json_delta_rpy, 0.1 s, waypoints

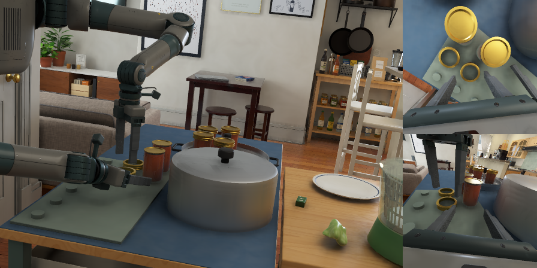R 544 168 42, -5 94 -34, 100 5 0, 86. L 453 227 77, 0 0 -100, 93 -37 0, 86. Base. Camera 1390 -833 535, -51 82 -25, 83 55 10

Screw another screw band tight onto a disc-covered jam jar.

{"right": {"position": {"x": 0.2, "y": 0.4, "z": 0.0}, "rotation": {"roll": -0.4, "pitch": -0.3, "yaw": 0.4}}, "left": {"position": {"x": -0.8, "y": -0.3, "z": -4.6}, "rotation": {"roll": -0.2, "pitch": -0.2, "yaw": 0.0}}, "base": {"forward": -0.3, "left": 0.1, "turn_left": 0.0}}
